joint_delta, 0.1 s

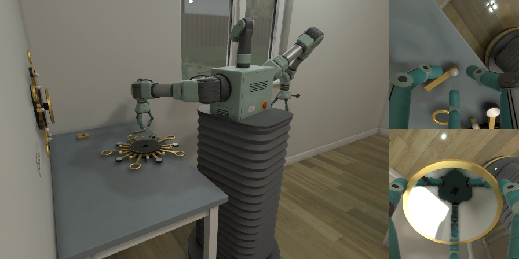R joints 31 137 -88 130 -87 39 66, 65 -553 950, 0 0 -100, -1 100 0, 137, tips 0 -79 147, 65 38 148, -66 39 147. L joints 84 19 -94 57 -121 98 -107, 629 159 884, -1 0 -100, -42 -91 1, 42, tips 0 29 146, 25 -14 146, -25 -14 146. Torso joints 378. Base. Camera -628 970 1404, 66 -67 -35, -71 -70 1

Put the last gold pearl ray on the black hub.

R500501501500501501499485t502511503i479490504m521490504 L497500501500499496503499t500500500i500501500m500500500 B500500500
